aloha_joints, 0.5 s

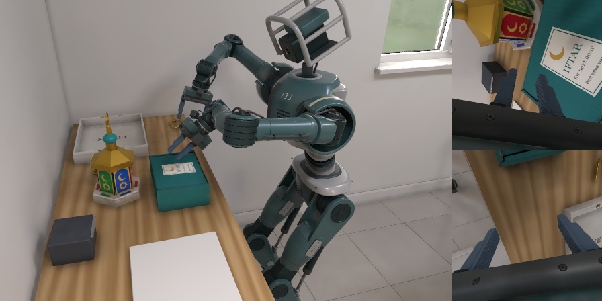R joints 133 60 -123 128 -86 73 -29, 408 -233 185, 32 3 -95, 95 6 32, 88. L joints 101 19 -102 115 -132 88 14, 498 24 166, 75 4 -66, -66 -3 -75, 30. Torso joints 391. Base. Camera 571 1170 754, -19 -87 -45, -98 21 0
[1.771, 0.327, -1.776, 2.009, -2.299, 1.536, 0.238, 0.27, 2.322, 1.052, -2.140, 2.239, -1.508, 1.269, -0.511, 0.80, 0.391, 0.000, 0.000, 0.000]

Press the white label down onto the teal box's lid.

[1.883, 0.522, -1.725, 2.248, -2.185, 1.596, 0.236, 0.73, 2.324, 1.052, -2.139, 2.238, -1.506, 1.271, -0.512, 0.80, 0.390, 0.000, 0.000, 0.000]
